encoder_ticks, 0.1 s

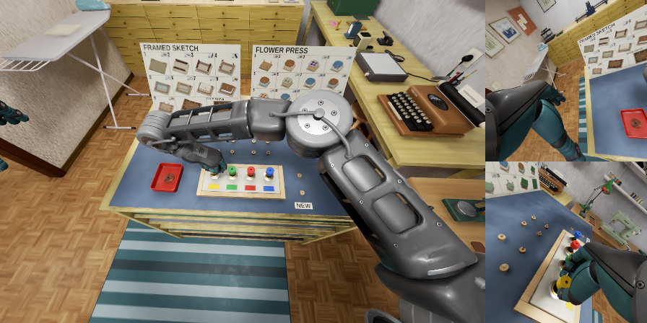R joints 103 2 -113 67 -70 112 -2, 521 -48 942, 0 0 -100, -48 -88 0, 19, tips 15 29 124, 24 63 125, 7 65 125, -10 41 60. L joints 99 53 -61 98 75 -98 40, 561 272 1213, 0 0 -100, -100 0 0, 96, tips 15 12 123, 21 -106 124, 4 -106 125, -13 -107 122. Torso joints 521. Base. Head -24 58. Camera 223 -28 1431, 49 -22 -85, -41 -91 0
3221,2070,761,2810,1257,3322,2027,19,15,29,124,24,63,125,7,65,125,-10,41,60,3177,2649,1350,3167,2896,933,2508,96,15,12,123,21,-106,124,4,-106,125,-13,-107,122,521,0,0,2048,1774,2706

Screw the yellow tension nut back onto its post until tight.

3187,2070,782,2719,1359,3340,2226,4,16,44,120,22,57,123,6,58,122,-10,42,58,3177,2649,1350,3168,2896,933,2508,96,15,12,123,21,-106,124,4,-106,125,-13,-107,122,521,0,0,2048,1774,2706
